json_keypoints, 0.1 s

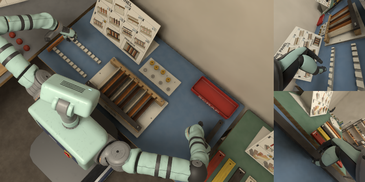R 412 -512 856, 0 0 -100, 3 -100 0, 21, tips 12 23 104, 18 57 105, 3 57 105. L 357 401 981, 0 0 -100, -70 71 0, 5, tips 13 -26 105, 13 -52 106, 6 -36 62. Base. Camera 6 -306 2305, 27 18 -95, 67 -74 5
{"right": {"points": [412.2, -512.3, 976.4, 411.2, -491.2, 856.5, 412.4, -532.3, 856.3], "thumb": [12.5, 23.2, 104.3], "index": [17.9, 56.5, 105.3], "middle": [3.3, 57.2, 105.2]}, "left": {"points": [356.9, 400.7, 1101.3, 348.2, 409.6, 981.3, 365.9, 391.6, 981.4], "thumb": [12.7, -26.2, 105.0], "index": [13.4, -51.8, 105.8], "middle": [5.6, -36.3, 62.4]}, "base": [0.0, 0.0, 0.000]}

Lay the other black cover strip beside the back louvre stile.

{"right": {"points": [412.1, -506.7, 1022.7, 411.7, -493.9, 902.7, 413.0, -520.3, 902.8], "thumb": [14.5, 39.8, 99.0], "index": [17.4, 45.8, 102.3], "middle": [3.5, 52.2, 103.7]}, "left": {"points": [356.3, 401.0, 1101.4, 347.6, 409.9, 981.4, 365.5, 391.7, 981.5], "thumb": [12.8, -26.8, 105.0], "index": [13.3, -51.6, 105.7], "middle": [5.6, -36.4, 62.5]}}
